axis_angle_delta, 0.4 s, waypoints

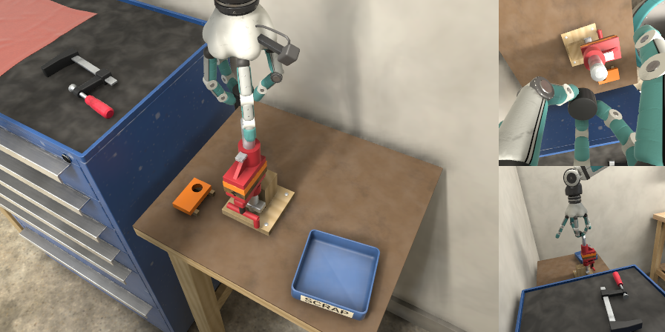R 667 19 1066, 0 0 -100, -59 81 0, 25, tips 0 -20 146, 90 -29 144, 13 17 147, -12 17 146, -100 -33 140. Base. Camera 338 -395 1504, 40 51 -76, 74 -67 -5

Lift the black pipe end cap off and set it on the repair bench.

position: 2.6 3.7 -2.6; rotation: 0.00 -0.01 -1.00 44.7; gripper: 1.1; thumb: 0.0 2.5 -1.7; index: 0.0 0.0 0.0; middle: -1.7 -2.2 -1.7; ring: 1.6 -2.0 -1.6; little: 0.0 0.0 0.0
base: 0.0 0.0 0.0
